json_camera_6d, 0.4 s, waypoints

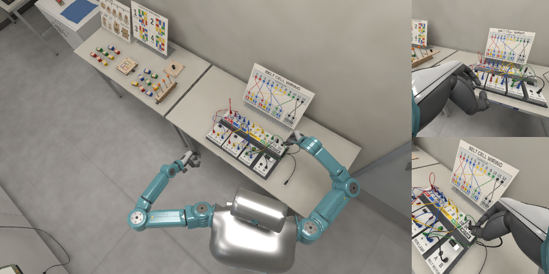R 457 29 1328, -33 40 86, 38 -77 51, 1, tips 17 35 125, 16 57 126, 7 45 63. L -30 137 1400, 79 29 54, -7 92 -38, 9, tips 18 -30 106, 18 -64 108, 6 -43 74. Base. Camera 2387, -13 -39 -91
{"right": {"position": [0.457, 0.029, 1.328], "rotation": [-0.863, -0.495, -0.103, 0.383, -0.772, 0.507], "gripper": 0.001, "thumb": [0.017, 0.035, 0.125], "index": [0.016, 0.057, 0.126], "middle": [0.007, 0.045, 0.063]}, "left": {"position": [-0.030, 0.137, 1.400], "rotation": [0.608, -0.266, -0.748, -0.069, 0.921, -0.384], "gripper": 0.009, "thumb": [0.018, -0.030, 0.106], "index": [0.018, -0.064, 0.108], "middle": [0.006, -0.043, 0.074]}, "base": [0.000, 0.000, 0.000]}

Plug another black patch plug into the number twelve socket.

{"right": {"position": [0.470, 0.019, 1.397], "rotation": [-0.834, -0.440, 0.332, 0.547, -0.736, 0.399], "gripper": 0.000, "thumb": [0.018, 0.051, 0.119], "index": [0.019, 0.040, 0.119], "middle": [0.007, 0.045, 0.064]}, "left": {"position": [-0.030, 0.137, 1.401], "rotation": [0.608, -0.266, -0.748, -0.069, 0.921, -0.384], "gripper": 0.009, "thumb": [0.018, -0.030, 0.106], "index": [0.018, -0.064, 0.108], "middle": [0.006, -0.044, 0.075]}, "base": [0.000, 0.000, 0.000]}
